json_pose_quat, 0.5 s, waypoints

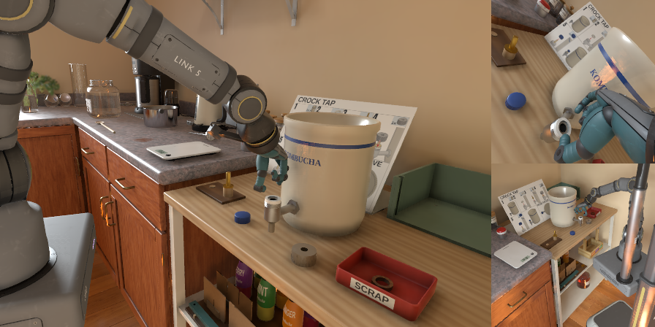R 526 20 972, 1 0 -100, 89 46 1, 27, tips 13 12 91, 13 66 92, 5 36 62. Base. Camera 257 -519 1203, 35 89 -28, 93 -35 3
{"arm": {"position": [0.526, 0.020, 0.972], "rotation": [0.006, 0.518, 0.856, 0.003], "gripper": 0.027, "thumb": [0.013, 0.012, 0.091], "index": [0.013, 0.066, 0.092], "middle": [0.005, 0.036, 0.062]}, "base": [0.000, 0.000, 0.000]}

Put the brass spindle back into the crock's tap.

{"arm": {"position": [0.502, 0.026, 0.992], "rotation": [0.003, 0.517, 0.856, -0.002], "thumb": [0.013, 0.011, 0.091], "index": [0.013, 0.066, 0.091], "middle": [0.005, 0.036, 0.061]}}
